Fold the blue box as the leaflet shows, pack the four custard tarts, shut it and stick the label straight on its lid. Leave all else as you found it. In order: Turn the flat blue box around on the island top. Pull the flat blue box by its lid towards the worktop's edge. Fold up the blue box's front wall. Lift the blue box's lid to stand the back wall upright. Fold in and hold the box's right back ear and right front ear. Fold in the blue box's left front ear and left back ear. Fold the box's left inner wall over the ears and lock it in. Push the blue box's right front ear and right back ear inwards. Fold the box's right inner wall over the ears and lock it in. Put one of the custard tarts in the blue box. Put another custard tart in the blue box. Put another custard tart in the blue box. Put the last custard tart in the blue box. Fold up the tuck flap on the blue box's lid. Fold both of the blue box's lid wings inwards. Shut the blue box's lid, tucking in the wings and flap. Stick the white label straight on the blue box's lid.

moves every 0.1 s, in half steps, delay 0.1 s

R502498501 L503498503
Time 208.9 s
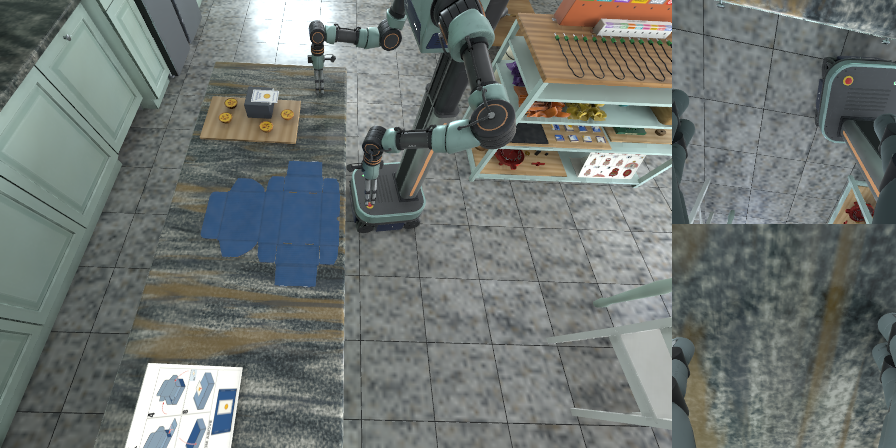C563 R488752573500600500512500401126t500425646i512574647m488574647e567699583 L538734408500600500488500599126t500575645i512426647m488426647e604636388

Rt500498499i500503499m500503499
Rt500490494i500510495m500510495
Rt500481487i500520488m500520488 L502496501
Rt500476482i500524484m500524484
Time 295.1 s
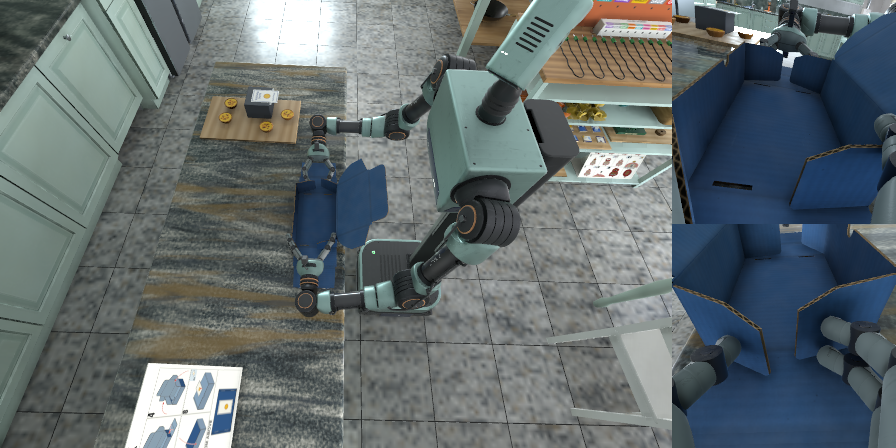C563 R492749422500531405400501500055t500460645i512534646m488532646e569716467 L489742358502507600599486499126t500575645i512417643m488415641e564718306

R501500453i500509500m500511500
R501498450
R501498450
R501498450
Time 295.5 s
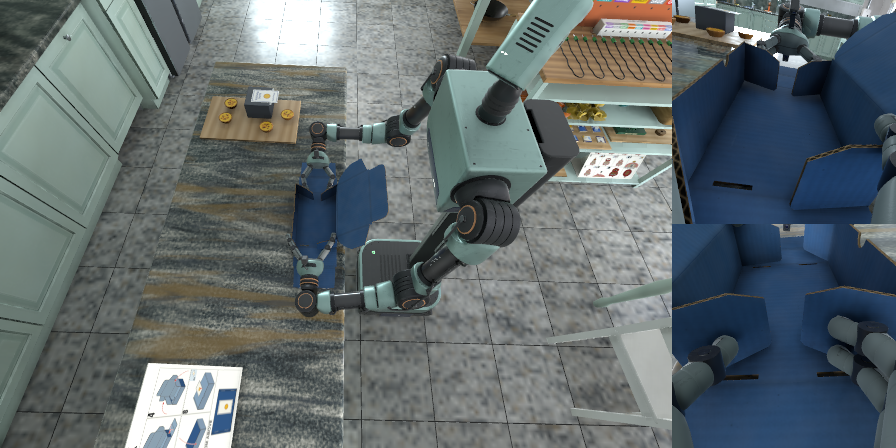C563 R492749412500531405400501500065t500458645i512540646m488541646e570718461 L489742358502507600599486499126t500575645i512416643m488415641e564718306

R501500453
R501500462
R501498480
R502498507
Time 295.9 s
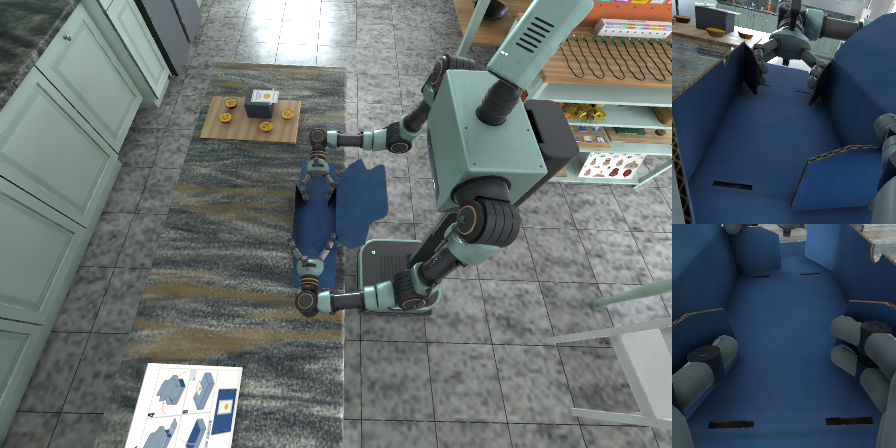C563 R492749403500531405400501500067t500458645i512541646m488542646e570720454 L489742358502507600599486499126t500575645i512416643m488415641e564718306

R502498541
R501496567
R498494575 L507516501
R500494574
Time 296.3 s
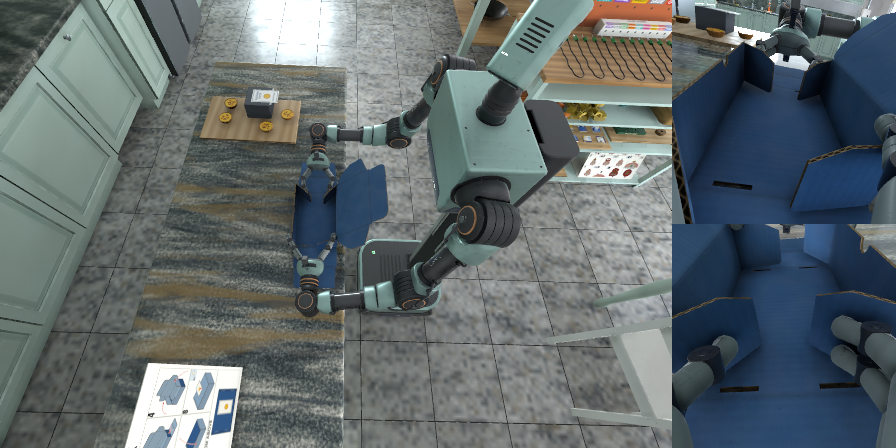C563 R492748413500531405400501500067t500458645i512541646m488542646e570719459 L489742358502507600599486499126t500575645i512416643m488415641e564718306

R498490575t500499500
R493484579504500501500t500498500i500501500m500501500
R488474582510500501500
R490478555
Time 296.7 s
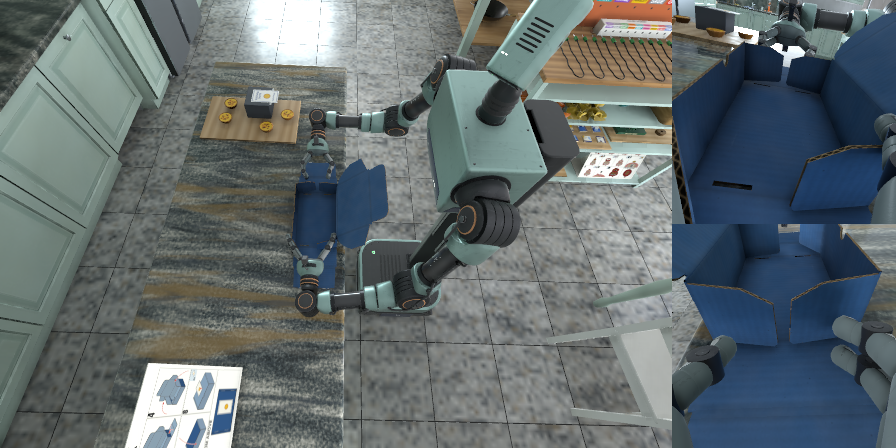C563 R491746430500533406400500500069t500456645i512542646m488542646e568715471 L489742358502507600599486499126t500575645i512416643m488415641e564718306

R497490521
hold
R501498498
R497492513503500500500
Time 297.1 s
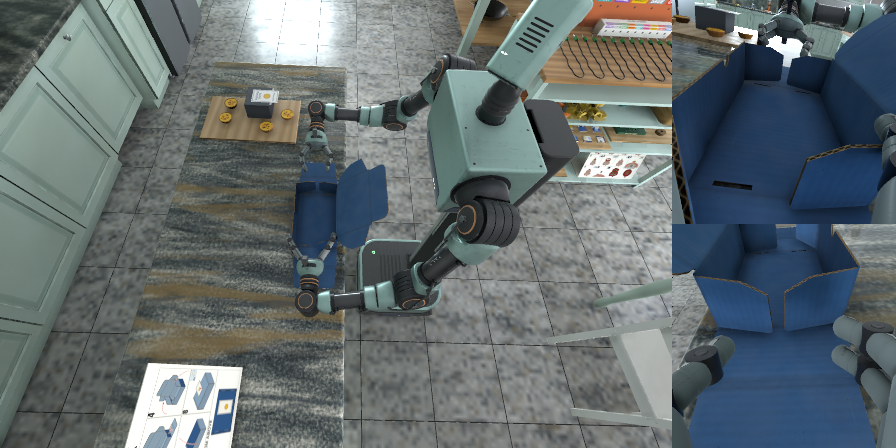C563 R490744435500535406400500500070t500456645i512542646m488543646e567712475 L489742358502507600599486499126t500575645i512416643m488415641e564718306

R493484533506500500500
R489478549507502501500
R490476552507502501500
R493482539506500500500
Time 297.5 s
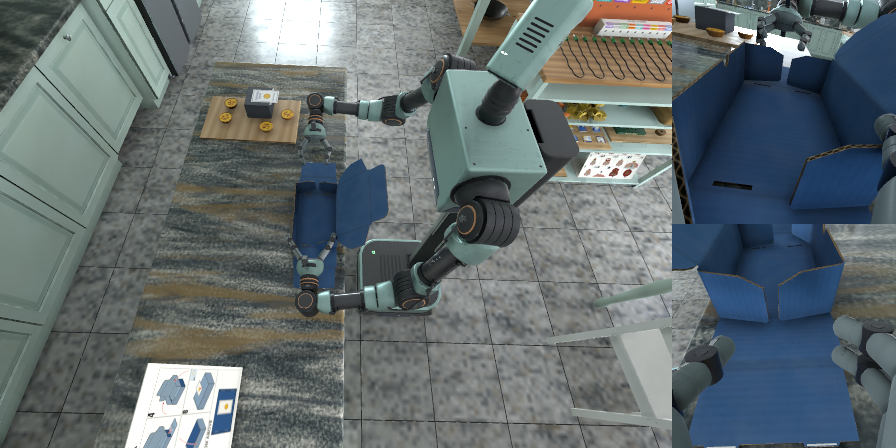C563 R488740443499539408400500501070t500456645i512542646m488543646e566710479 L489742358502507600599486499126t500575645i512416643m488415641e564718306

R497490516503500500500
hold
R501500498
hold
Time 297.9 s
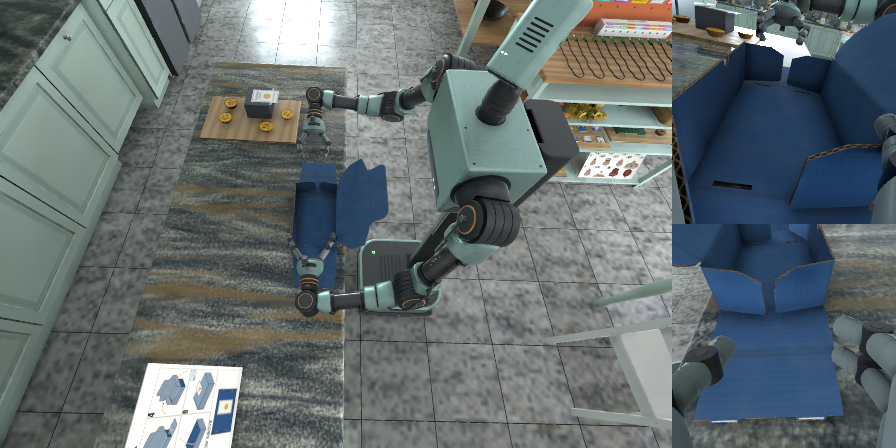C563 R487739446499541409400500501070t500456645i512542646m488543646e565708482 L489742358502507600599486499126t500575645i512416643m488415641e564718306

hold
R500498500501504493500
R499496504501510480500
R499496507502516470500
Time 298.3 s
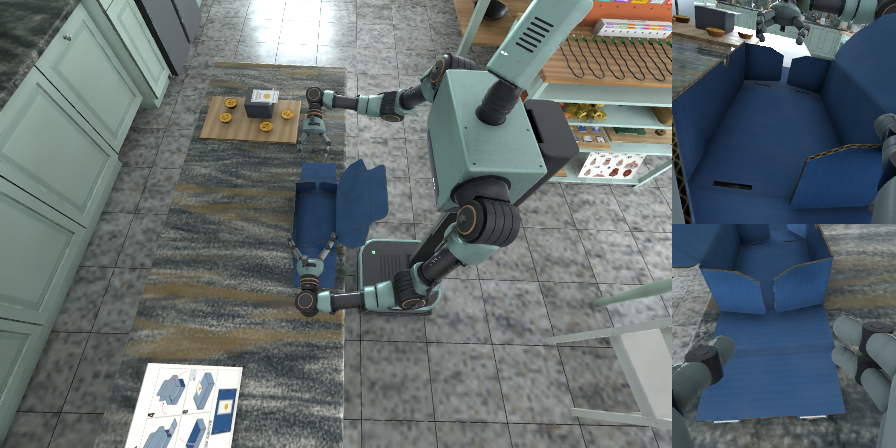C563 R487739447499541409400504503070t500456645i512542646m488543646e565708482 L489742358502507600599486499126t500575645i512416643m488415641e564718306

R498496506502518467500
R498498506502516467500
R498498506500516466500
R499496507502518464500
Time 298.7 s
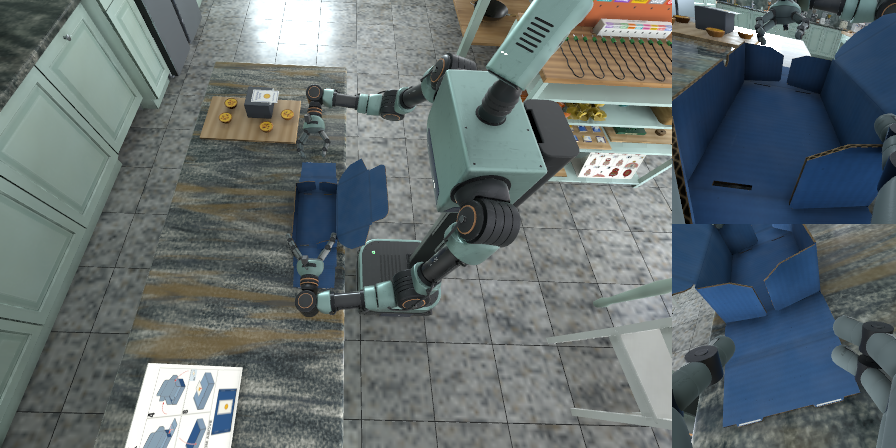C563 R486738448498542409405528515070t500456645i512542646m488543646e565707483 L489742358502507600599486499126t500575645i512416643m488415641e564718306

R500496506503518466500
R498496506502516467500
R498498506502516467500
R498498506502516467500
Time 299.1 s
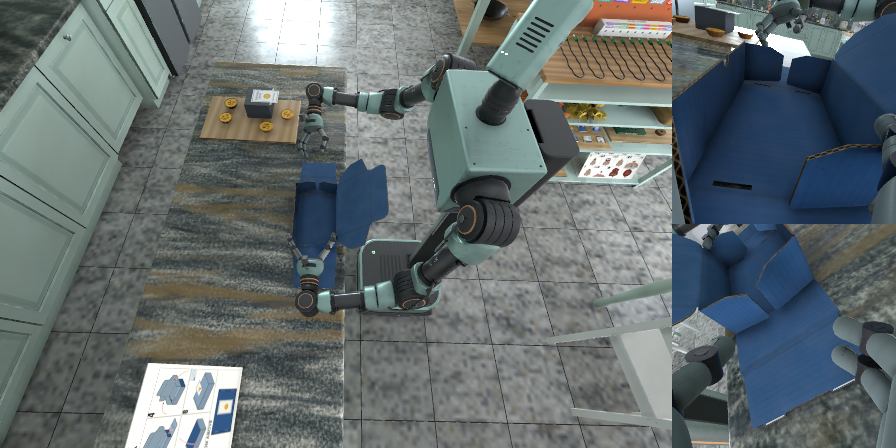C563 R486738450497544410418550527070t500456645i512542646m488543646e565707484 L489742358502507600599486499126t500575645i512416643m488415641e564718306

R498496506502516467500
R499496507502518467500
R499496507502518467500
R498496506502516467500
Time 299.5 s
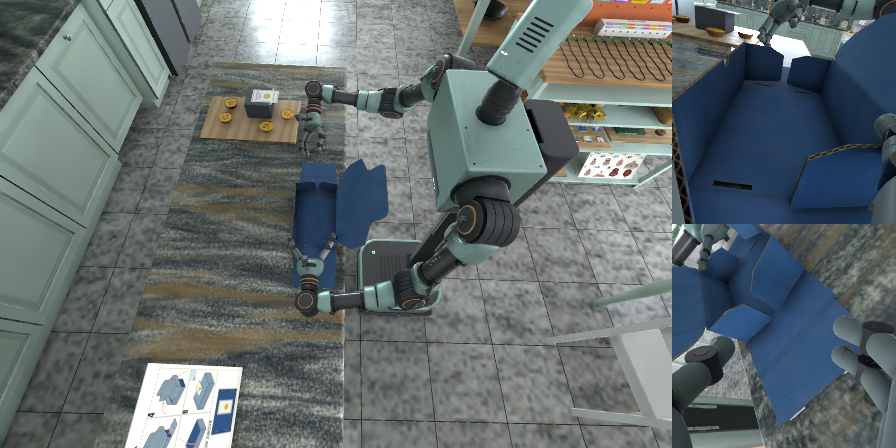C563 R485738452497546411437568537070t500456645i512542646m488543646e564706485 L489742358502507600599486499126t500575645i512416643m488415641e564718306

R498496506502516467500
R498498506502516467500 L507516498
R498498506502518467500 L507516495
R498496506502518467500 L505516494
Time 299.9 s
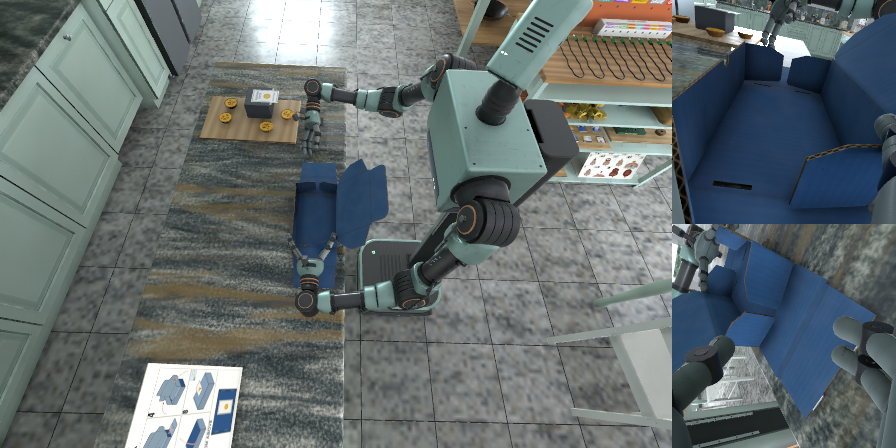C563 R485737453498547412460580544070t500456645i512542646m488543646e563705485 L489742358502507600599486499126t500575645i512416643m488415641e564718306

R498496506503516469500 L505516491
R498500506503516466500 L505516491
R497504503503516466500 L505516491
R499518502502514473500 L505516491
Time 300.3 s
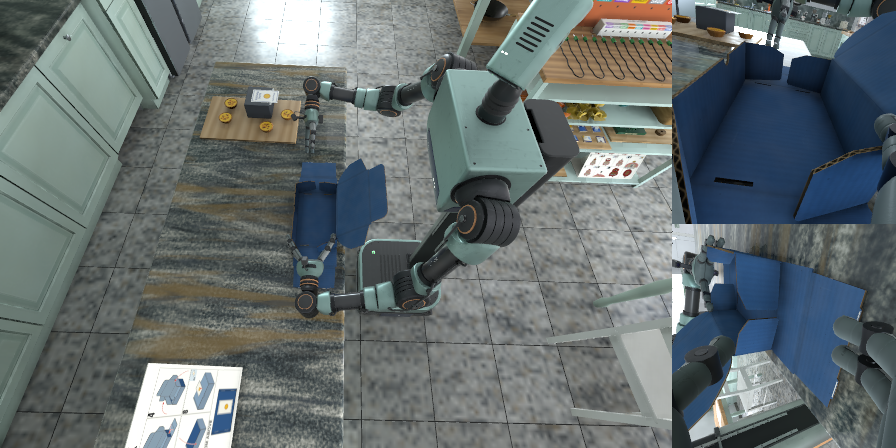C563 R484738455499549413487586549070t500456645i512542646m488543646e562704485 L488742357502507600599486499126t500575645i512417643m488415641e564717305

R500538497500510482500 L506516490
R500538494501506490500
R500520494
hold
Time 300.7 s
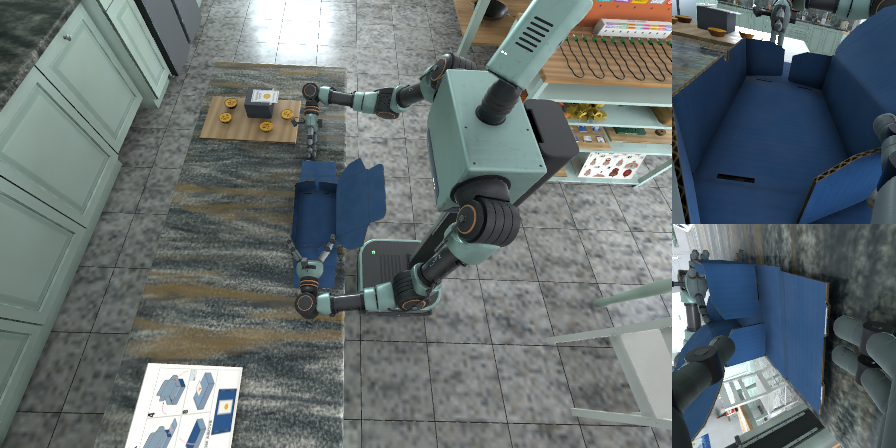C563 R484744455499550413501587550070t500456645i512542646m488543646e560705483 L488742356502507600599486499126t500575645i512417643m488415641e564717305

hold
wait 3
R503496497
hold
hold
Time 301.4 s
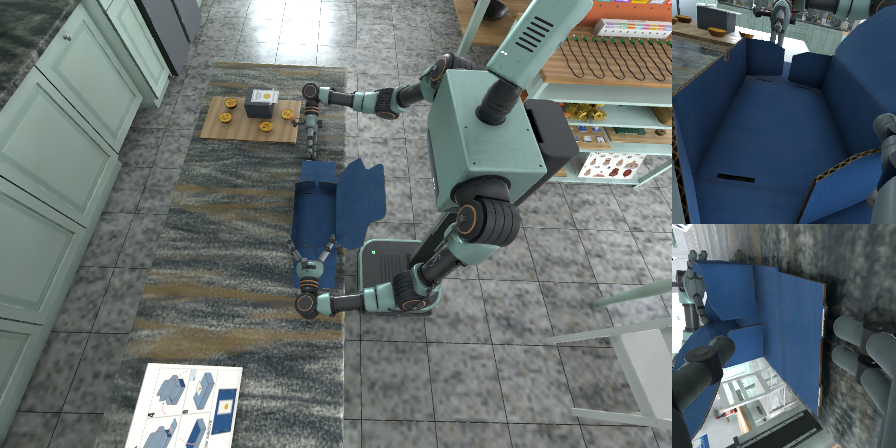C563 R484744455499550413500587550070t500456645i512542646m488543646e560705483 L488742356502506600599486499126t500575645i512417643m488415641e564717305

hold
L507516492
L505514491
L506514490
L506514490
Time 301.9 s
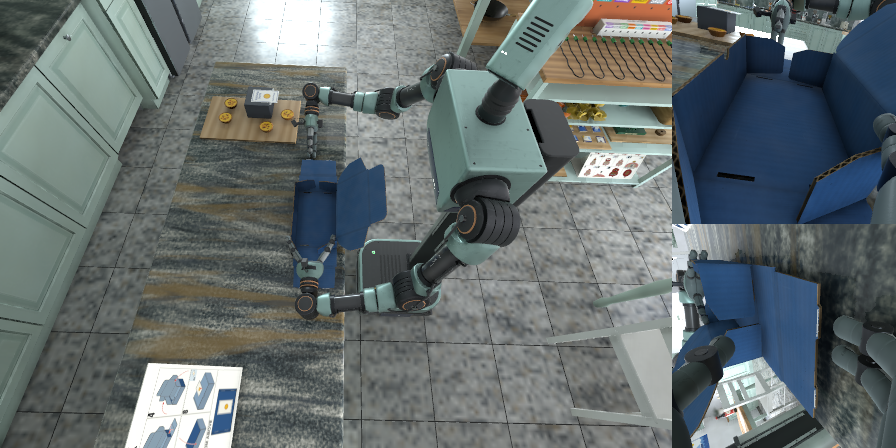C563 R484744455499550413500587550070t500456645i512542646m488543646e560705483 L488742356502507600599485499126t500575645i512417643m488415641e564717305

hold
hold
hold
R500500484
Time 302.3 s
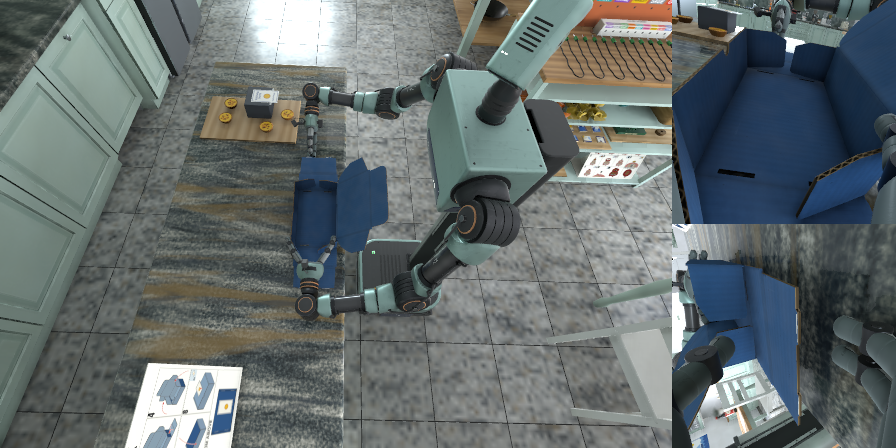C563 R484744455499550413500587550070t500456645i512542646m488543646e560705483 L489742355501506600599486500126t500575645i512416643m488415641e564717304

R499502470
R500502463
R502500464
R500500466 L505514497
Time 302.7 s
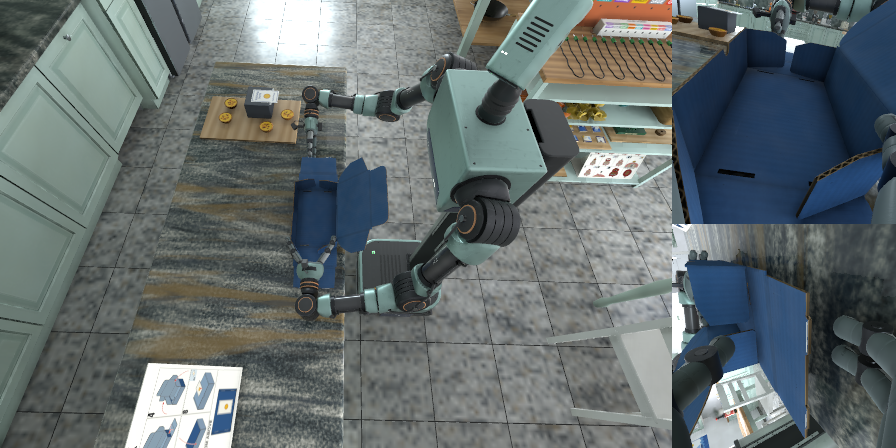C563 R484745450499550413500587550070t500456645i512542646m488543646e561707481 L488742355501506600599486500126t500575645i512416643m488415641e564717304

R500496466 L506514500
R500482466496500499500 L506514502
R502468470490500499500 L506514505
R501454477484500500500 L506514505
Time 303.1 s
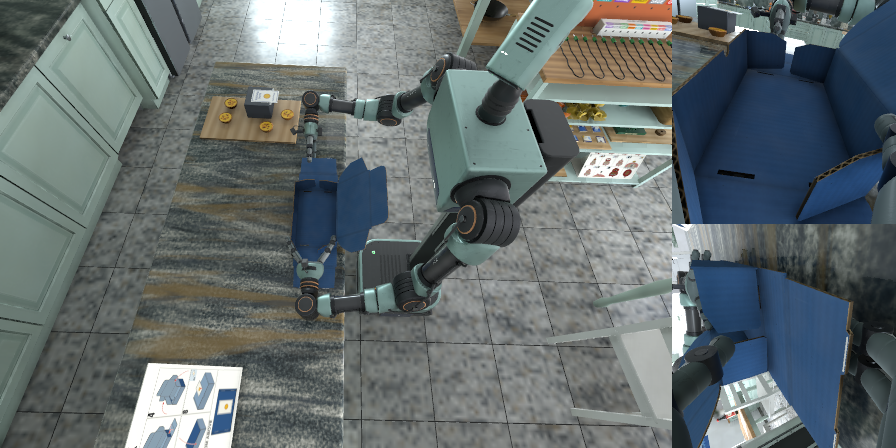C563 R483743443499549413501587549070t500456645i512542646m488543646e562709478 L488742355501507600599486499126t500575645i512416643m488415641e564717304

R501444480480500501500 L508514507
R501438477476500500500 L506514508
R501442472473500501500 L508516509
R500446463469500499500i500499501 L508516509
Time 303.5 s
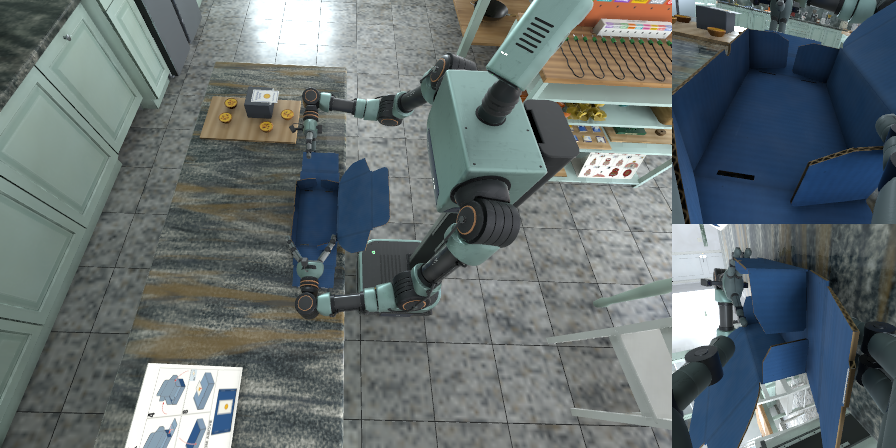C563 R484732438499537407501593537071t500456645i512544646m488544646e562709478 L489742356502507600599485499126t500577644i512416643m488415641e564717305

R500454455466500500500m500499501 L506516511
R499464446463500500500
R499478446465500501500
R500502448465500501500i500497500
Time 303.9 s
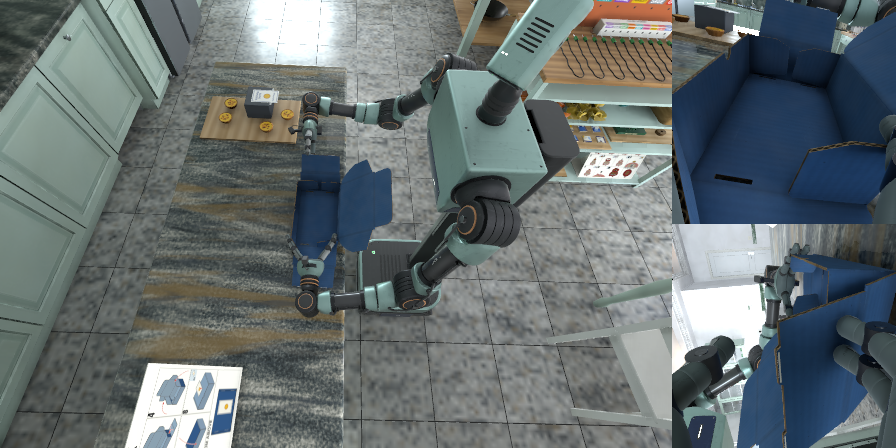C563 R483722429499514401501599514072t500456645i512545647m488544647e562711474 L489742357502507600599485499126t500578644i512415642m488415641e564718306

R501524459470500501500
R502540476479500500500i500497500
R501548490489500501500i500498500
R500550494503500500500
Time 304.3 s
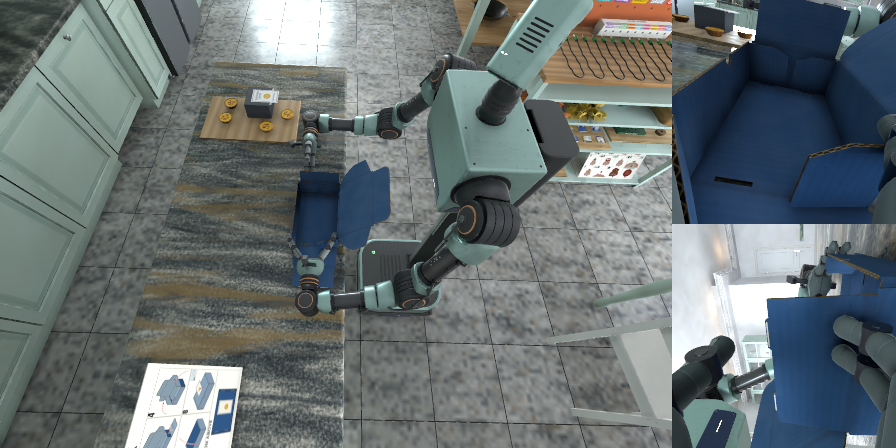C563 R483725420499492400500600492070t500456645i512542647m488543647e561714466 L489742358502507600599485499126t500577644i512416643m488415641e564718306

R502550489517500499500i500502500
R502540483530500499500i500507501m500507500
R501524480537498500500i500508501m500507500
R501514477540498500500i500508501m500507500
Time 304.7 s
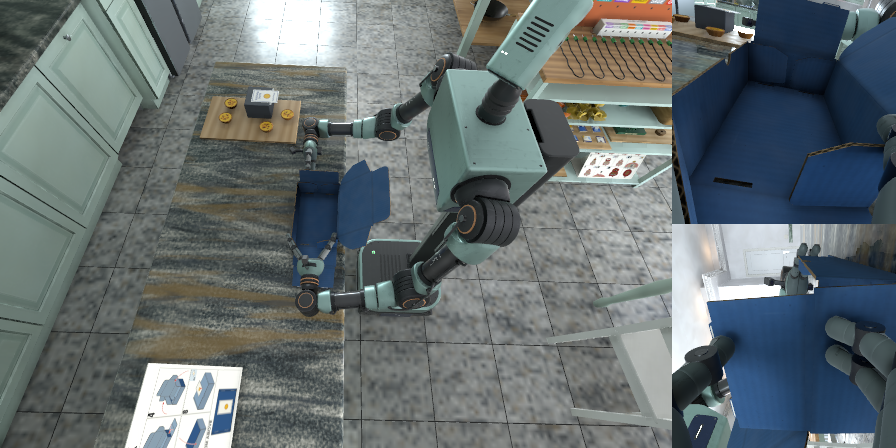C563 R483735419499501400500600501065t500456645i512537646m488539647e560714464 L489742358502507600599485499126t500577644i512416643m488415641e564718306

R501510477538500499500i500510501m500503500
R501506477538500499500i500509501m500499500
R501504477538500499500t500501501i500508501
R501504477538500499500t500502501i500504500
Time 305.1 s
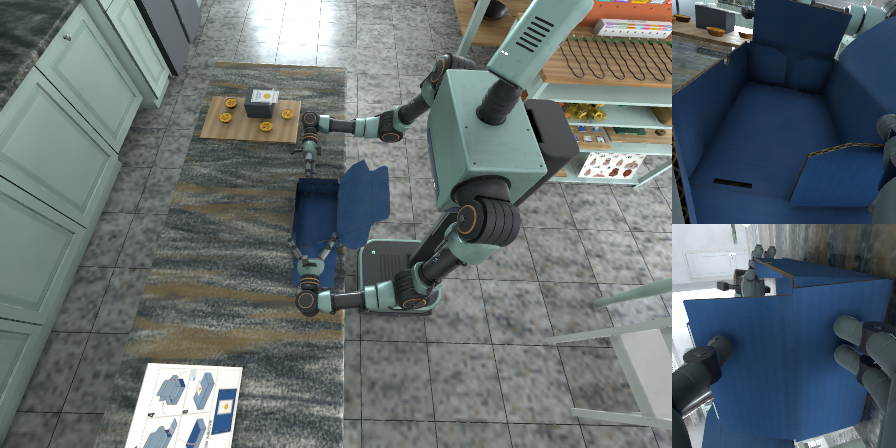C563 R483738416499529404500596529073t500454645i512544647m488545647e562715463 L489742358502507600599485499126t500577644i512415642m488415641e564718306

R501502480537500500500i500501500
R502502486524500500500t500502500i500496499
hold
Ri500496500
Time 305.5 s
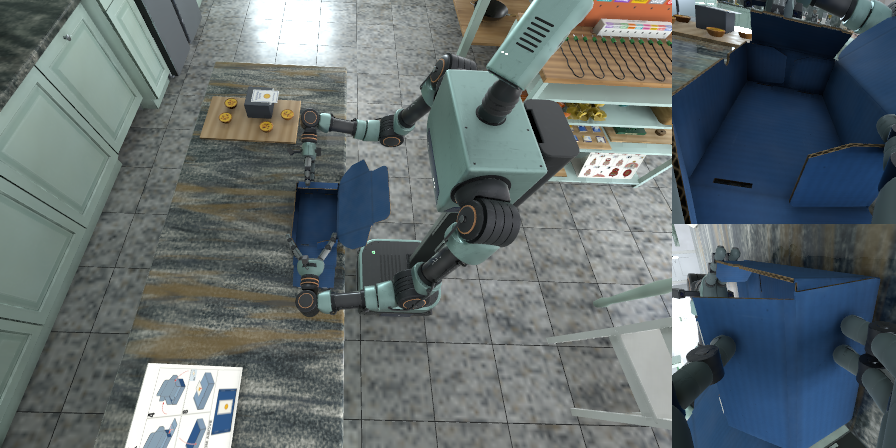C563 R483739413500551414500586551072t500456646i512547647m488544646e563716459 L489742358502507600599485499126t500577644i512415642m488415641e564718306

hold
Ri500497500m500498500
Li500505502m500510505
Ri500497500 Lm500517508
Ri500497500 Lm500519508
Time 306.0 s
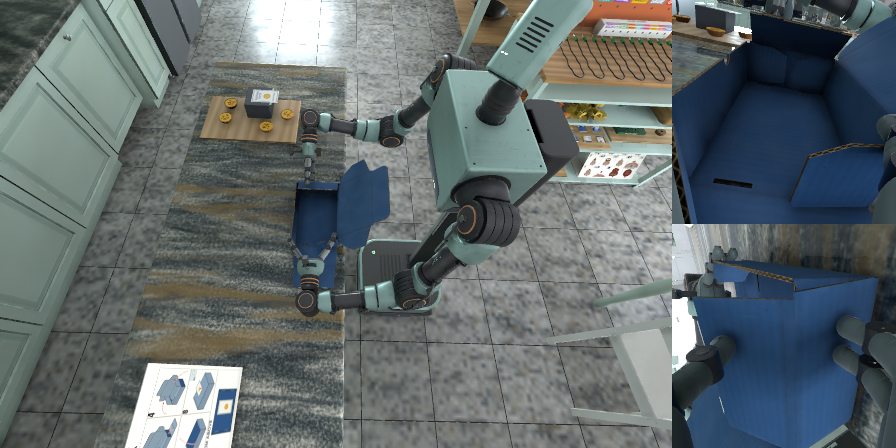C563 R483739413500551414501586551071t500456646i512545646m488544646e562716459 L489742358502507600599485499126t500577644i512417643m488417643e564718306

Lm500519507
Ri500496500m500498501 Lm500519507
Lm500519506
hold
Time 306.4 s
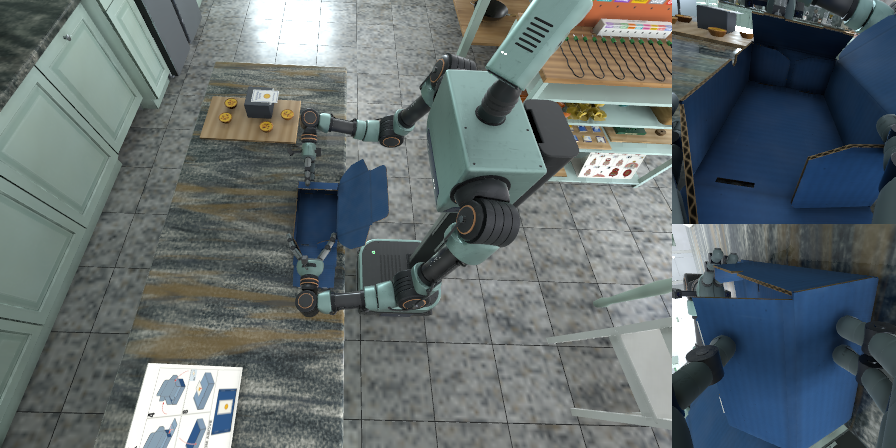C563 R483739413500551414501586551071t500456646i512544646m488544646e563716459 L488742358501507600599485500126t500577645i512420644m488425646e564718306

Ri500496500
Rt500500501
Rt500500501i500496500
Rt500501500
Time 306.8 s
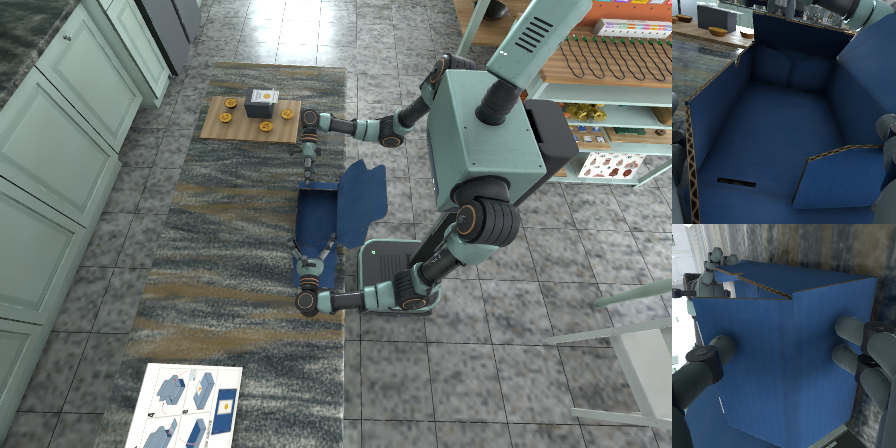C563 R483739413500551414501586551071t500456646i512544646m488543647e563716459 L488742358501507600599486500126t500576645i512420644m488427647e564718306

Rt500500499
hold
hold
Ri500496500
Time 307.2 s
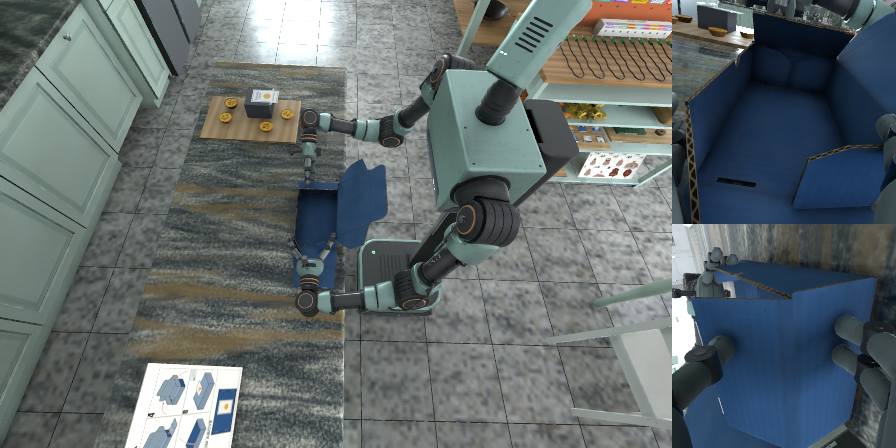C563 R483739413500551414501586551071t500455645i512544647m488543647e563716459 L488742358501507600599486500126t500576645i512420644m488427647e564718306

Rt500501500
hold
Rm500499499
hold
Rt500501501
Ri500495501m500499500
hold
Rt500501500
Ri500495500m500500501 Lt500501500m500497499
Lt500501500m500494497
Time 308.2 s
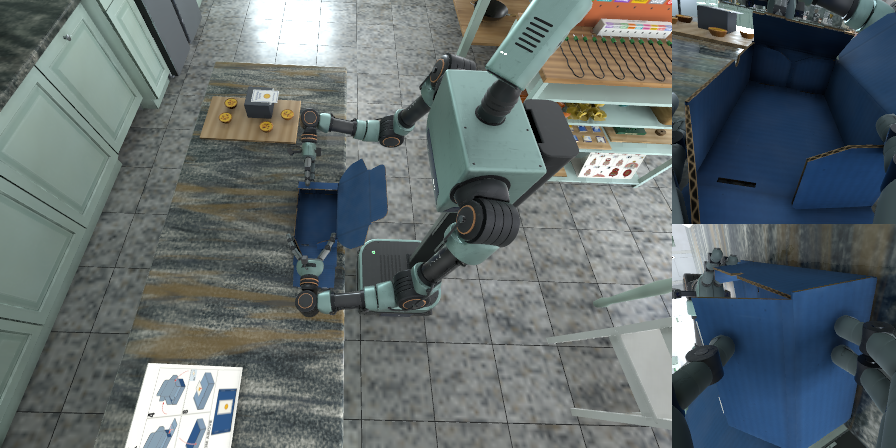C563 R483739413500551414501586551070t500455646i512543647m488542646e563716459 L488742358501507600599486500126t500576645i512420644m488427647e564718306

Rt500501500m500501500 Lt500499500m500492496
Lt500499500m500494497
Lm500497499
Rt500502500 Lm500502502
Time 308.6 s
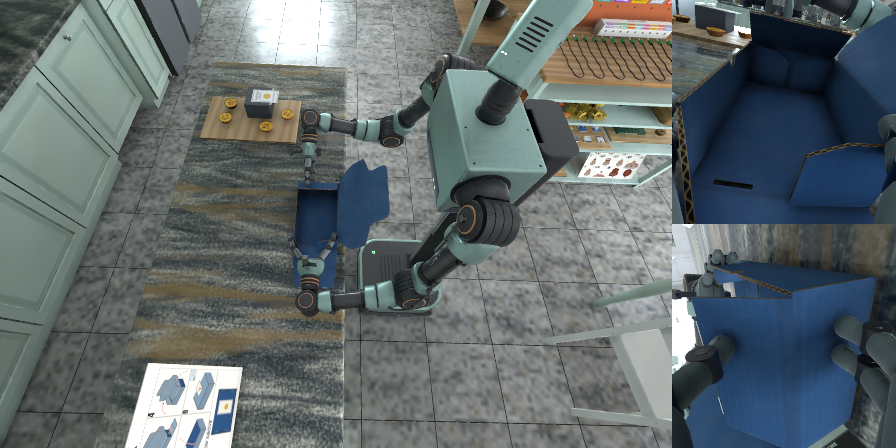C563 R483739413500551414501586551070t500456646i512543647m488543647e563716459 L489742358502507600599486499126t500577644i512420644m488420643e564718306

Lm500508505
hold
Ri500495499
hold
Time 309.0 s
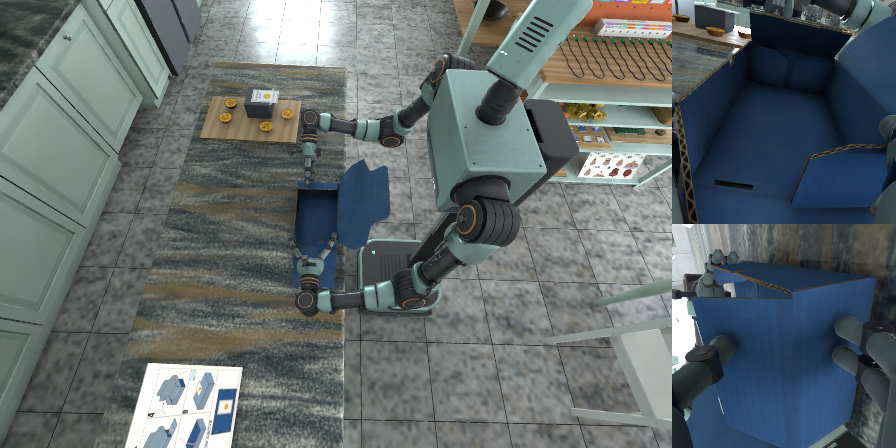C563 R483739413500551414501586551071t500456646i512543647m488543646e563716459 L489742358502507600599485499126t500578644i512420644m488421645e564718306

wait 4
Ri500494500
hold
Rm500499500
hold
hold
R502504494513500500500t500504500i500495500m500497500
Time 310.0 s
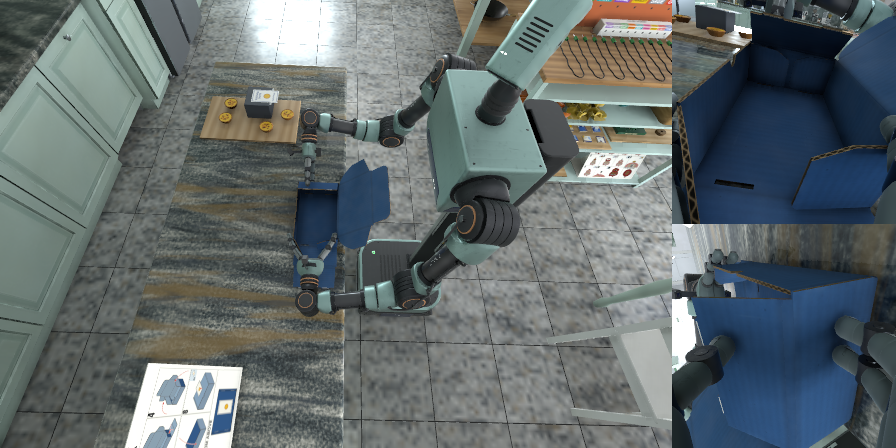C563 R483739413500551414501586551070t500456645i512543646m488543646e563716459 L489742358502507600599486499126t500579643i512420644m488421645e564718306

R504510490526502501500t500507500m500495500
R505512488531502501500
R506514490533502499500
R506516490531502498500t500507499i500496500m500496500
